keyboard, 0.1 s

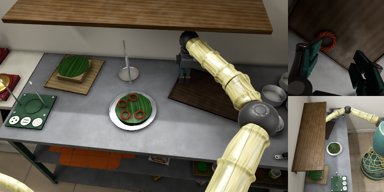R 175 883 835, -1 100 -1, -5 -1 -100, 67. Base. Camera 958, -3 78 62, 100 4 0

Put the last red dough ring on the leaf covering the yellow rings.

> d8 f3 w7 e1
